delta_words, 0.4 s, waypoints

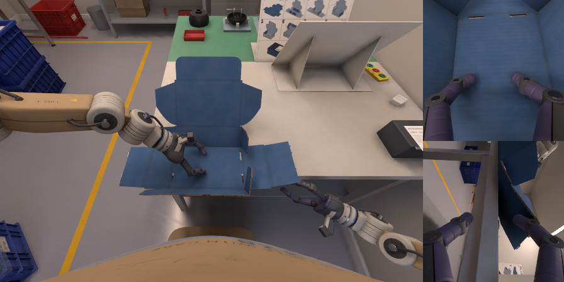R 246 548 193, -86 0 51, 0 -100 0, 58, tips 0 -38 146, 0 37 146. L -29 520 269, 65 76 -1, -1 0 -100, 50, tips 0 33 146, 0 -33 146. Base. Head 0 56. Camera 1338, 0 83 56, 100 0 0

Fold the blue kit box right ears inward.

R left 36 up 74 away 3 tipnear 2 ccw 8 tipright 3 open 1i500501501 L down 7 near 1 tipleft 1 open 7t500501500i500494502 B500500500 E501500
